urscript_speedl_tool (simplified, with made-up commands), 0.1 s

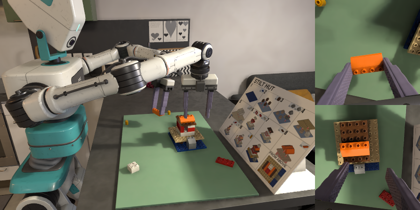R 152 362 802, 0 99 12, 100 0 -2, 76. L -5 422 995, -17 98 -11, 55 0 -84, 62. Base. Camera 1415, -1 37 93, 100 2 0

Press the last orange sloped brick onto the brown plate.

right: speedl(in_tool([-0.182, 0.163, 0.079, -0.12, 0.35, 0.67]), a=5)
right: rq_move(97)
left: speedl(in_tool([-0.027, 0.225, -0.132, -0.31, 0.01, -1.37]), a=5)
left: rq_move(151)
set_base([0.000, 0.000, 0.00])
